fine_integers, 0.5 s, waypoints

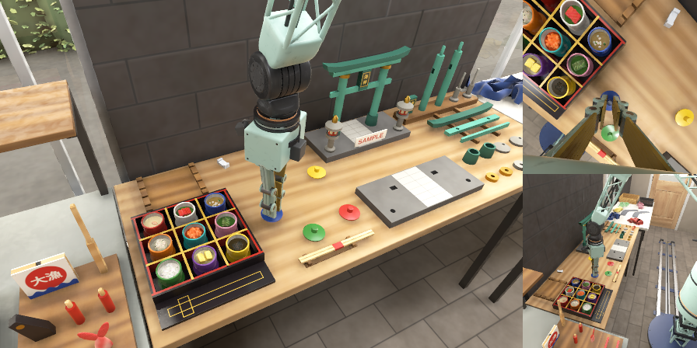R 69 -739 861, 0 -1 -100, -81 -58 0, 13. Base. Camera 349 -229 1468, -33 -68 -66, -90 43 1
6922,-73912,86067,27876,-14379,64,1328,0,0,0

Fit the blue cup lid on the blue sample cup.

13756,-79195,89855,27913,-14393,14,794,4,2,1
